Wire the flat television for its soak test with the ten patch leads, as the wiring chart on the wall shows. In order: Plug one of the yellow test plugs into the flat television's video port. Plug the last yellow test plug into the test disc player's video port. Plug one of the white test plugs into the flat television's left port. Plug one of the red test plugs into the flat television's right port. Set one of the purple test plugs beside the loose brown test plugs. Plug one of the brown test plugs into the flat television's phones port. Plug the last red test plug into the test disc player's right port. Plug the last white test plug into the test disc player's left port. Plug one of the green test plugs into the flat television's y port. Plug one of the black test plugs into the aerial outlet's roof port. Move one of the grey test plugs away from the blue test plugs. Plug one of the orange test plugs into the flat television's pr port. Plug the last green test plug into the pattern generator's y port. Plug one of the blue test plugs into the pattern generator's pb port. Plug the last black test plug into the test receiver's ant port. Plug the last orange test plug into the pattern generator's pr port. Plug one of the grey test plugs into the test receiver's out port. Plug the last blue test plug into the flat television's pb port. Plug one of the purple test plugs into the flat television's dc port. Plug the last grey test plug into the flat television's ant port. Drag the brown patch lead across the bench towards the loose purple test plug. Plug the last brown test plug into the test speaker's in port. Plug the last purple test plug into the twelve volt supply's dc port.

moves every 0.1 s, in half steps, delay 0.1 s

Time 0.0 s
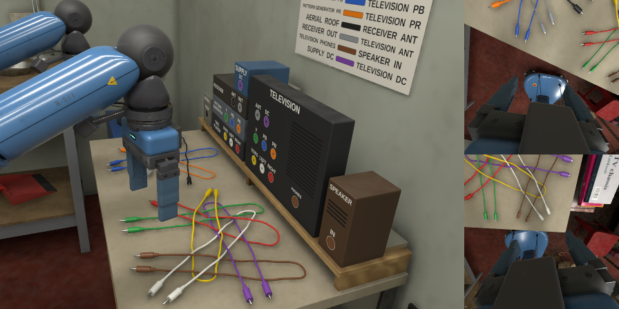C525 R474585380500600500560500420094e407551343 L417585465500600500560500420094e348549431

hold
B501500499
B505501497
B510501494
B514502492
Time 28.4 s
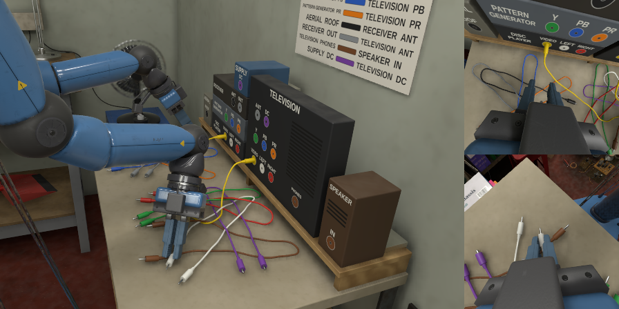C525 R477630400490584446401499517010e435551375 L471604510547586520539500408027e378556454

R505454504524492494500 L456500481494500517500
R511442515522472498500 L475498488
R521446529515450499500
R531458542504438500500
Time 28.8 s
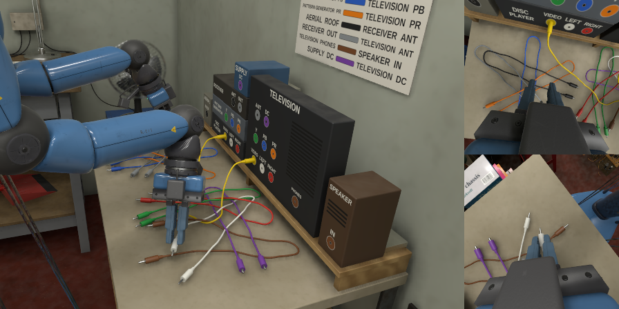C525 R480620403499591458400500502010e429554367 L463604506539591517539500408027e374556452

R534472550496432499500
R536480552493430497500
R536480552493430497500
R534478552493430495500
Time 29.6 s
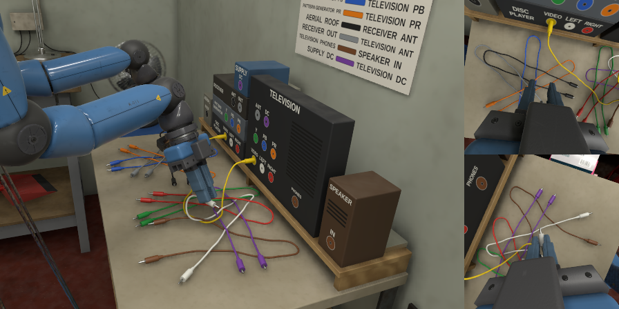C525 R494610425542587475450500414010e428553372 L463604506539591517539500408027e374556452

R532480557498428493500
R529480558500430494500
R529480558501430492500
R537484559501432492500
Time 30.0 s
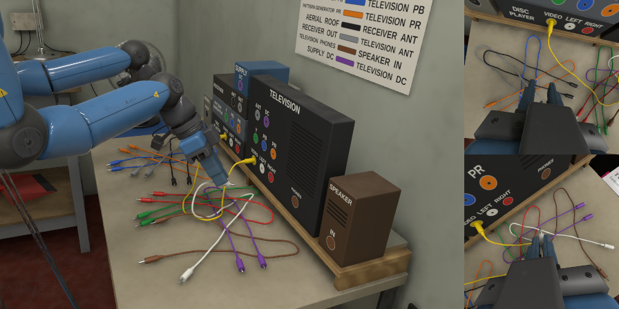C525 R501605438554584501502500400010e427554370 L463604506539591516539500408027e374556452

R545488560502440494500
R548498548501460496500
R545506532501482498500
R528506515
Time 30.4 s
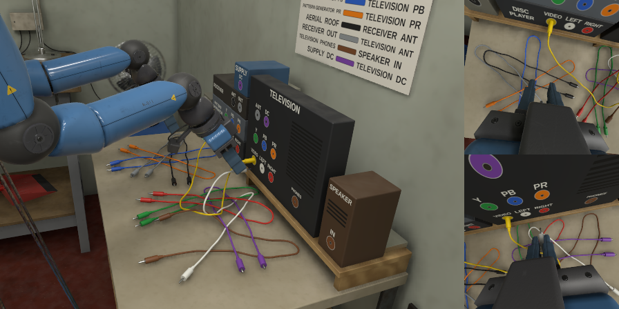C525 R511604450553582521538499408010e431553372 L463604506539591517539500408027e374556452

hold
hold
hold
hold
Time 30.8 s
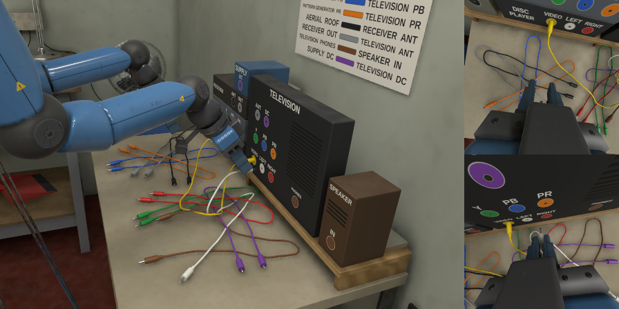C525 R513604451553582522539500408010e434552375 L463604506539591516539500408027e374556452

hold
hold
hold
R500500500
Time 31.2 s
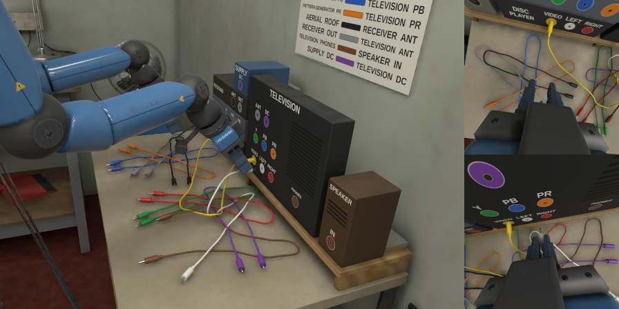C525 R513604451553582522539500408010e434552375 L463604506539591516539500408027e374556452

hold
R501502503
R502510516501498498500
R505516532
R509520538503498499500
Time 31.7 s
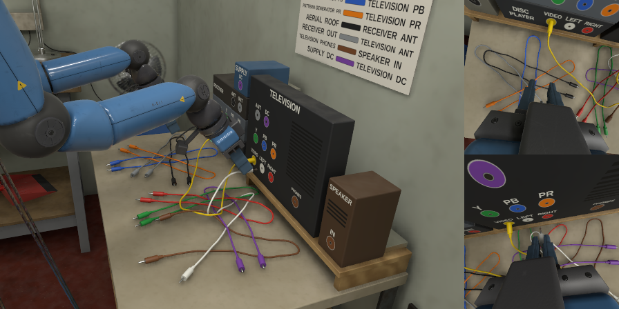C525 R514605452553582523539500408010e434551376 L463604506539591517539500408027e374556452

R512518537503498499500
R513510527501498498500
R516502515
R518500509
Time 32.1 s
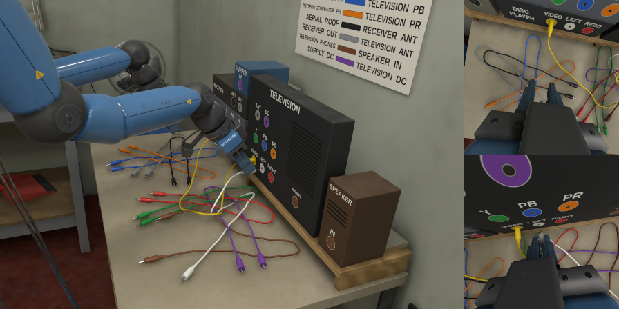C525 R516609460554581524541500409010e438549382 L463604507539591516539500408027e374556452

R519500507
R521498508
R526496510501500496500
R529496513
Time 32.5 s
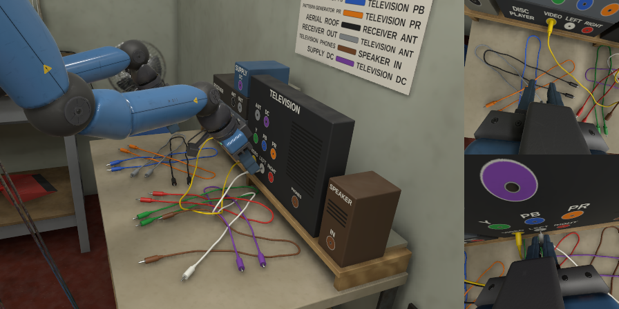C525 R519609461553581524541500409010e441547385 L463604506539591517539500408027e374556452

R537494516504500495500
hold
R531494514
R519498507
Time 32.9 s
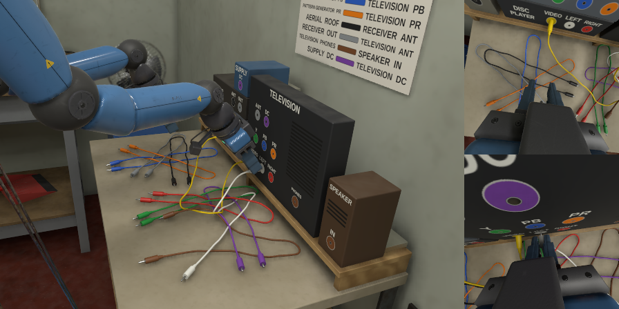C525 R520609462552582523541500409011e443545387 L462604506539590517539500408027e374556452

R509500504502500494500
R509500504
R509500504
hold
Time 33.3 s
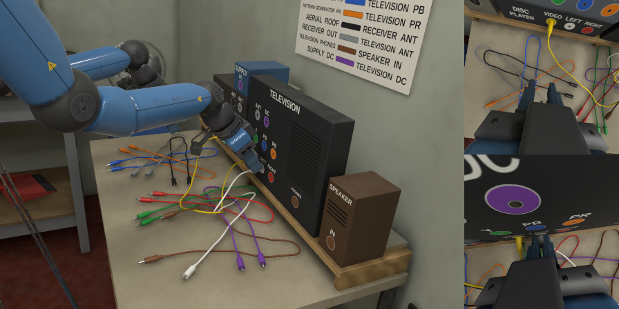C525 R521609462553581523541500409010e442546386 L463604506539591517539500408027e374556452

hold
hold
R506500502
R500500500503500499510
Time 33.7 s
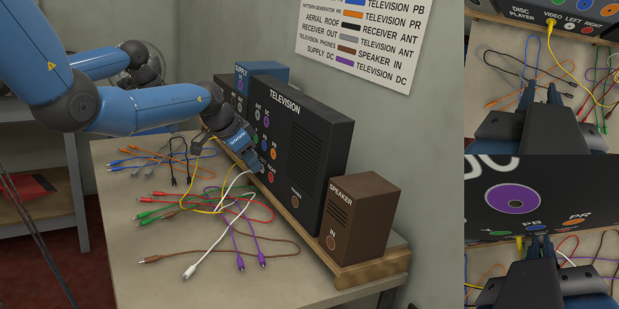C525 R521609462553581524541500409010e442546386 L463604506539591517539500408027e374556452

R500500500503500499507
R500500500501500498500
hold
hold
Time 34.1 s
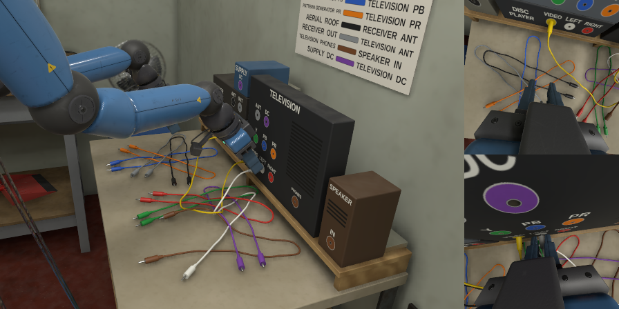C525 R521609462554581524541500409020e442546385 L463604506539591516539500408027e374556452

R496504499
R494506498
R495504496
R498500499500500500482
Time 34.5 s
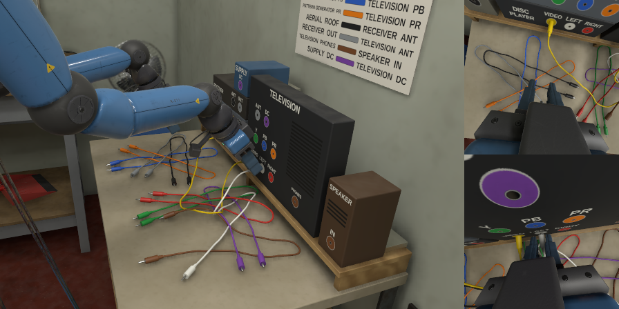C525 R520610462554581524541500409017e441547385 L463604506539591516539500408027e374556452

hold
hold
hold
R502498501
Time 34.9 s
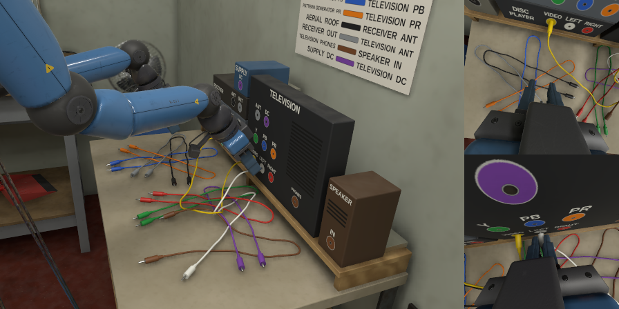C525 R520610462554581524541500409010e441547385 L463604506539591516539500408027e374556452

R507498503
R515498506501500498500
R522496509
R527496513
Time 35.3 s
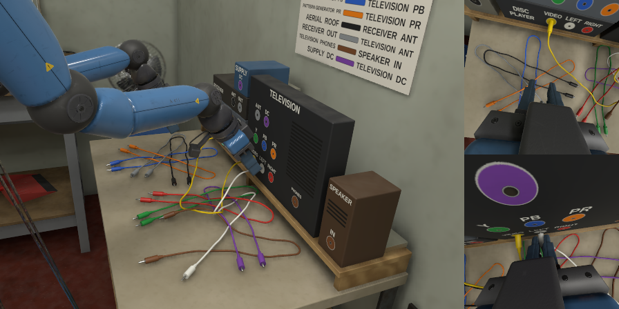C525 R520610461554581524541500409010e441546385 L463604506539590517539500408027e374556452

R525496512
hold
R513498505
R506498502
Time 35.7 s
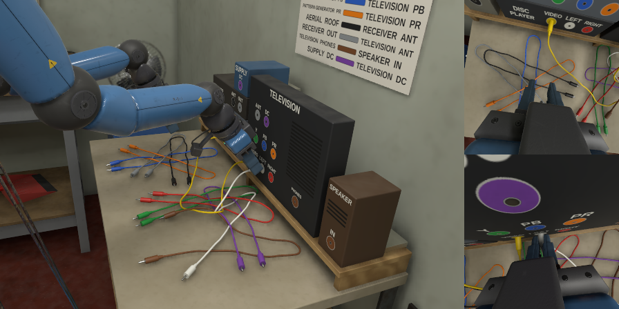C525 R521610462553582523541500409010e443545387 L463604506539590517539500408027e374556452

R504498501
hold
hold
hold
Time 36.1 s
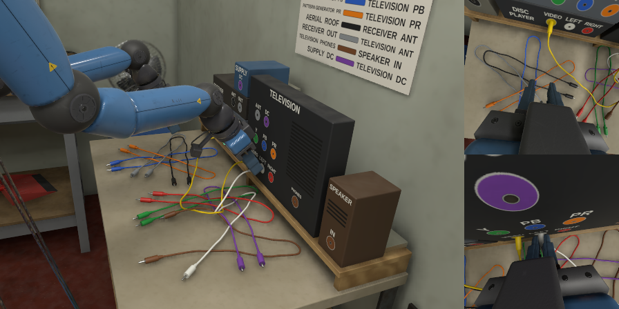C525 R521610462554581524541500409010e442546386 L463604506539591516539500408027e374556452

hold
hold
hold
hold
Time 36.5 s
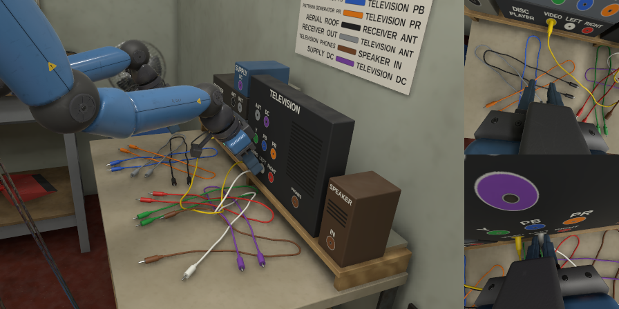C525 R521610462554581524541500409010e442546386 L463604506539591516539500408027e374556452

R504498501501500498511
hold
hold
hold
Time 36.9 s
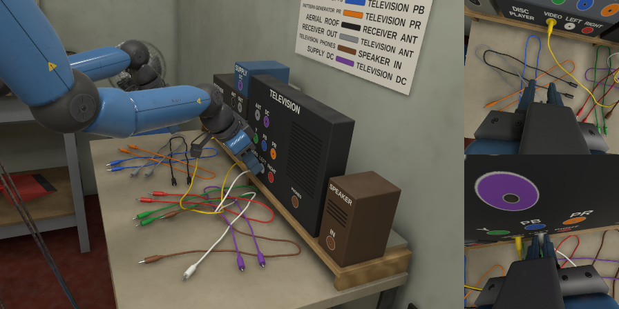C525 R521610462554581524540500409010e442546386 L463604506539591516539500408027e374556452

hold
hold
R498498499
R483482494
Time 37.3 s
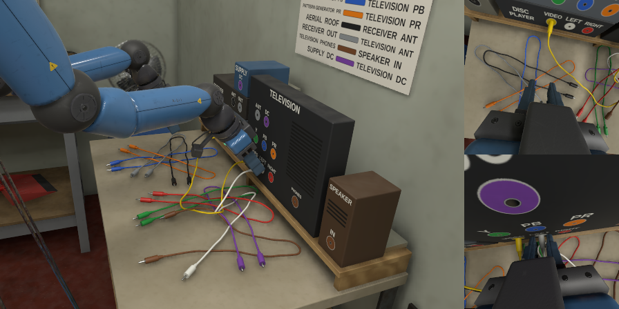C525 R521610462554580524541500409021e442546386 L463604506539591516539500408027e374556452

R467466485499498502505
R443462480499488502500
R424468479499476502500
R427488485496458505500
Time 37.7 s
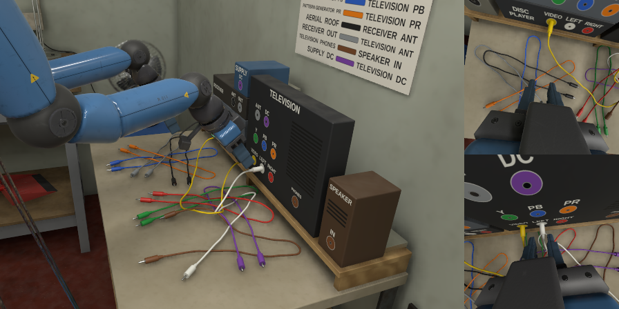C525 R512603459552581527546500411026e436550380 L463604507539591516539500408027e374556452

R439506498495440507500
R447516503493430508500
R447518503493428508500
R445516503492430505500
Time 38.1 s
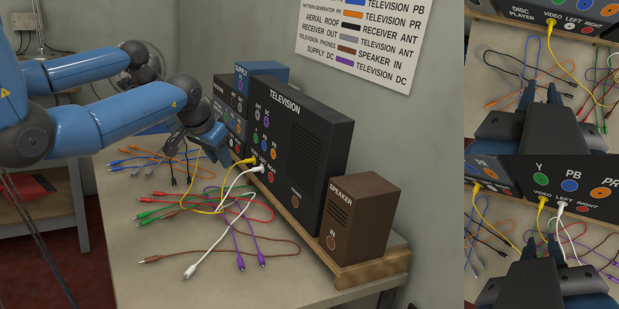C525 R498604458532585543581499441026e430553371 L463604506539591516539500408027e374556452

R444514500492430503500
R445514498490430503500
R444514496490428503500
R446514496491428501500
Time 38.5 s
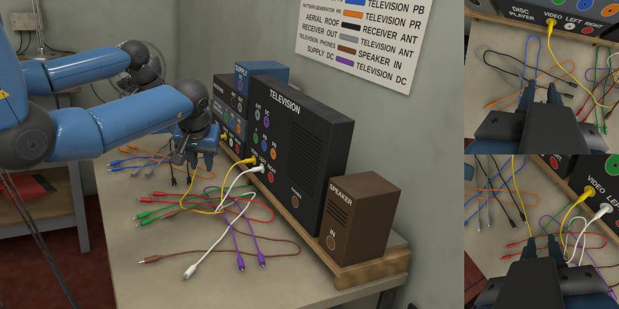C525 R486608458505588547600499491026e431553369 L463604506539591516539500408027e374556452

R446516494490430498500
R449516493490430498500
R449514493491430496500
R448514491491430495500
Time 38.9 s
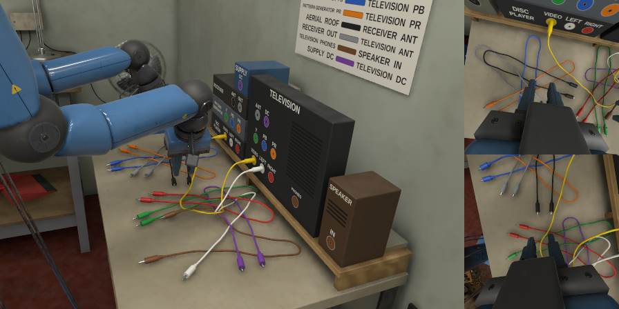C525 R474611457483592536590500544026e433552373 L463604506539591516539500408027e374556452

R450514491491430495500
R452514492492430493500
R454514491495430492500
R454514491495430492500
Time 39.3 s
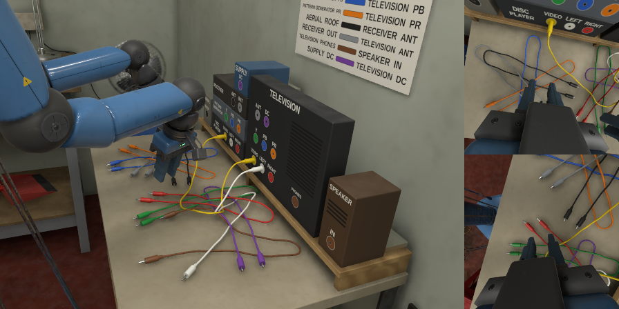C525 R463615455473594518555499584026e434551378 L463604506539591517539500408027e374556452

R454514491495432492500
R462510492498444493500
R474508496500458494500
R486504497499476497500
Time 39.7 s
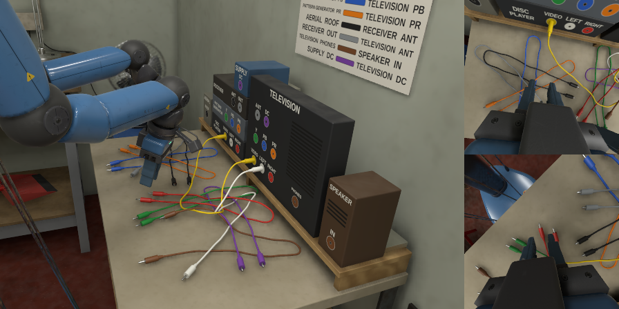C525 R454617453474596503511500599026e432550381 L463604506539591516539500408027e374556452

R496500499
R500500500500500500500
hold
hold
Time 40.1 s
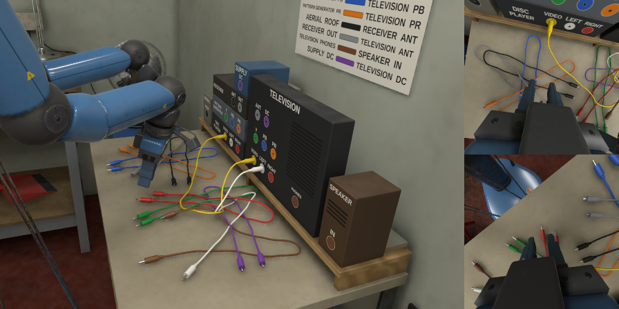C525 R453618453474597501504500600026e432550382 L463604506539591516539500408027e374556452

R500512500502500511500
R500526500501500524500
R502532501500502532500
R503536503501502537500
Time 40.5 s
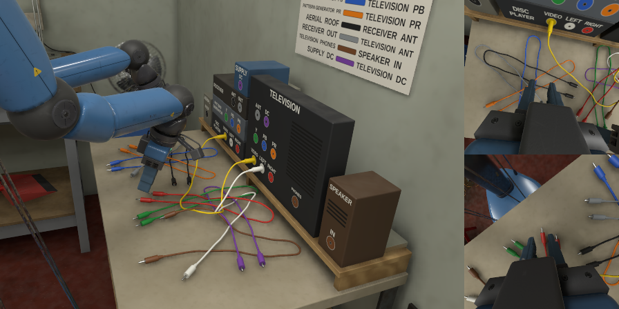C525 R453622453463593502504500600026e435549384 L463604506539591517539500408027e374556452

R503536503502500533500
R502532501503500520500
R499526497500500511500
hold
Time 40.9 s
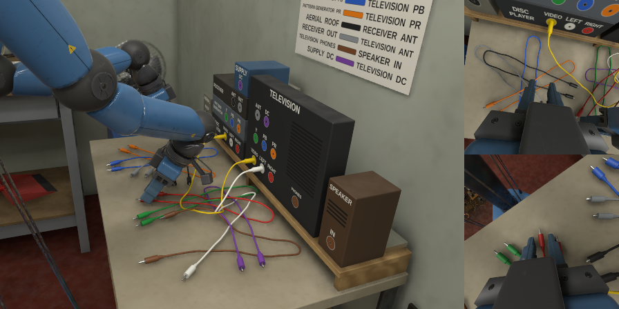C525 R454630453444583503505500600026e446540394 L463604507539591516539500408027e374556452

R500502500500500500473
hold
hold
hold
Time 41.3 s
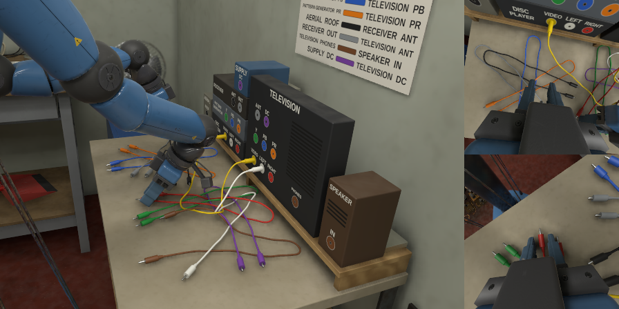C525 R454630453443582503505500600026e448538397 L463604506539591516539500408027e374556452

hold
hold
hold
hold
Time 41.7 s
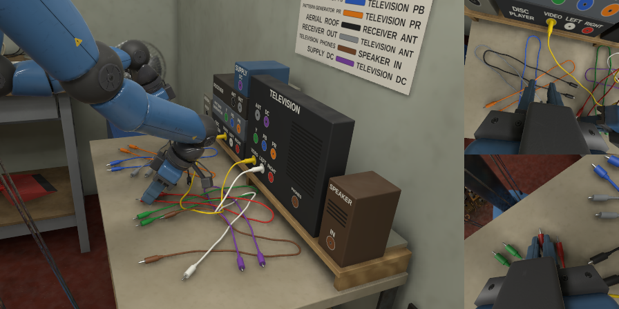C525 R454630453444582503505500600010e448538397 L463604506539591516539500408027e374556452

R500492500500500496500
R500478500500502489500
R499468497500502483500
R501460496498508482500
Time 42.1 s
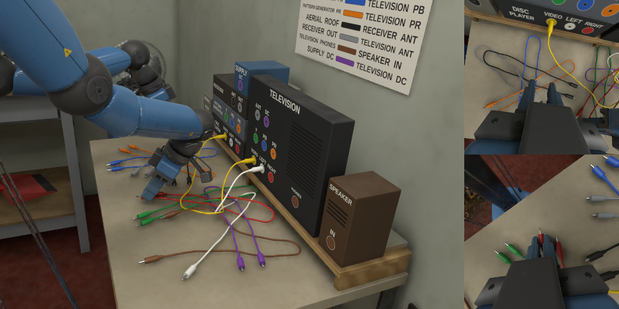C525 R454627453448586503506500600010e445542393 L463604507539591516539500408027e374556452

R517454496498530484500
R533454493498552489500
R542466491500564496500
R547478490501570503500
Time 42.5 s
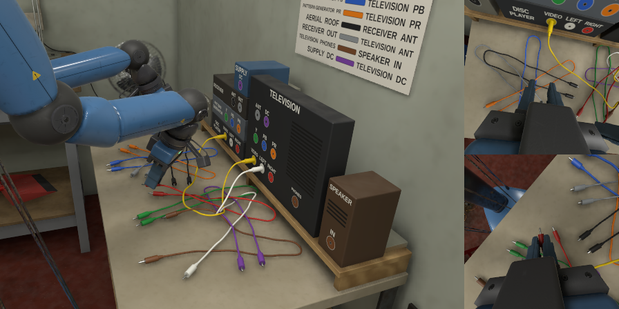C525 R458618452461591514532499595010e437549381 L463604506539591516539500408027e374556452

R550484492502572505500
R550484492502570505500
R549484489503570503500
R551484490506570502500
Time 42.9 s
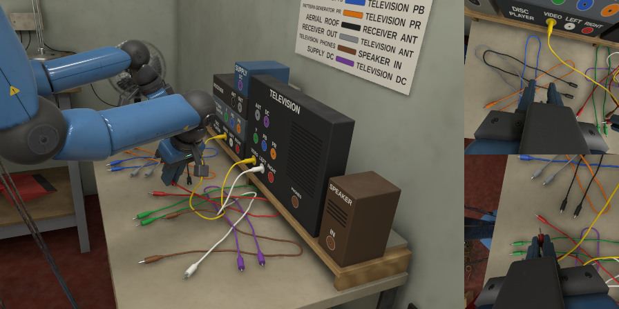C525 R470614450471589535577500564010e434552372 L463604506539591516539500408027e374556452

R552484488506570502500
R552482488506570502500
R554484487504570500500
R555484485504570500500
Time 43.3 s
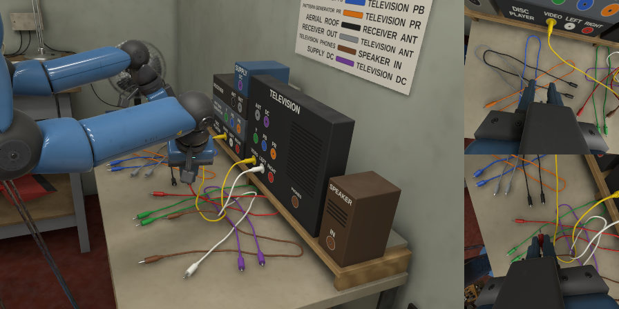C525 R481610447492587549599500516010e429555364 L463604506539591516539500408027e374556452

R555482485504572500500
R554482482505572498500
R554484482505570498500
R555484480505570498500
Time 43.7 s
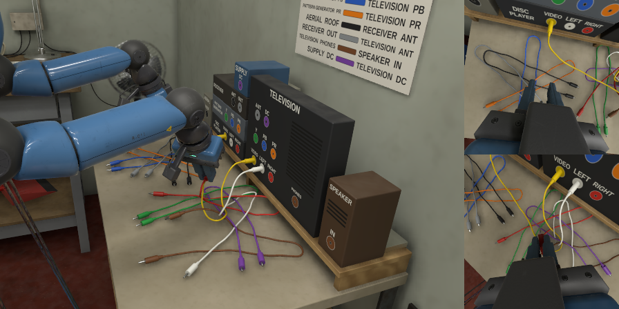C525 R493607444520585548593500462010e424556360 L463604506539591516539500408027e374556452

R554482478503570497500
R555484479504570495500
R562488483504568495500
R566492489503562497500
